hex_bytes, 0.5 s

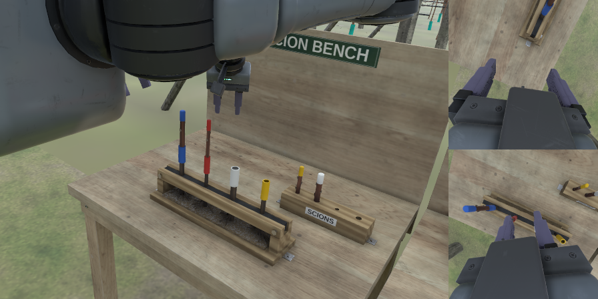R 27 312 891, 4 91 42, 100 -1 -8, 38. L -234 330 1062, 39 91 -17, -40 0 -92, 94. Base. Camera 627, 3 43 90, 100 -6 0

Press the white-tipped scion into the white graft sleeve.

770CD8ABF6827EFB5199D800800800800800800009800800800
